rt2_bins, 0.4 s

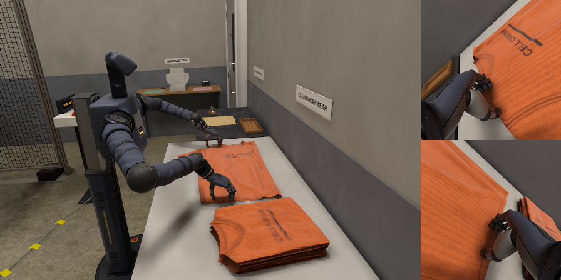R 490 -238 836, 1 0 -100, 100 0 1, 56, tips 15 10 124, 21 81 125, 4 81 125, -13 81 122, -27 83 109. L 493 369 836, 1 0 -100, -100 1 -1, 54, tips 15 -12 125, 21 -82 126, 4 -82 125, -13 -81 122, -28 -83 110. Base. Camera 415 -1249 1499, 3 93 -36, 100 -6 -5

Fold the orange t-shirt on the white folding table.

0 132 128 128 128 128 128 138 128 130 128 128 124 128 128 125 128 128 123 128 128 124 128 132 128 128 128 128 128 143 128 126 128 128 130 128 128 133 127 128 133 128 128 131 128 128 128 128
